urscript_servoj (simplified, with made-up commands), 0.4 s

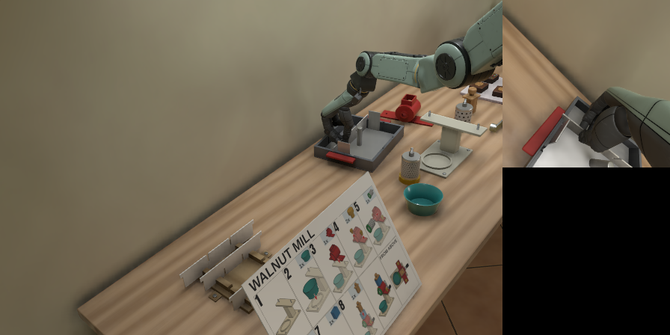R joints 26 37 40 17 -54 -40, 696 -237 888, -17 -3 -99, 98 11 -17, 0, tips 18 47 148, 27 63 146, 6 62 146, -13 49 80. Torso joints 836. Base. Camera -20 924 1692, 58 -61 -54, -76 -64 -9
servoj([0.4544, 0.6422, 0.7008, 0.2923, -0.9496, -0.6906])
rq_move(255)
set_thumb([0.018, 0.047, 0.148])
set_index([0.027, 0.063, 0.146])
set_middle([0.006, 0.062, 0.146])
set_ring([-0.013, 0.049, 0.080])
set_torso([0.836])
set_base([0.000, 0.000, 0.0000])

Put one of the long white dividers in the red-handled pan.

servoj([0.4537, 0.6434, 0.6946, 0.2910, -0.9449, -0.6911])
rq_move(238)
set_thumb([0.019, 0.041, 0.147])
set_index([0.027, 0.068, 0.146])
set_middle([0.006, 0.068, 0.147])
